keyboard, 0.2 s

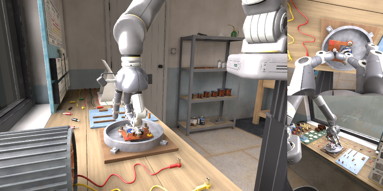R -34 206 524, 0 100 0, -39 0 92, 3, tips 0 -15 158, 30 100 175, 0 11 161, -30 100 175. Base. Camera 286, 0 22 98, 100 0 0

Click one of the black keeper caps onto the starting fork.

> f6 x3
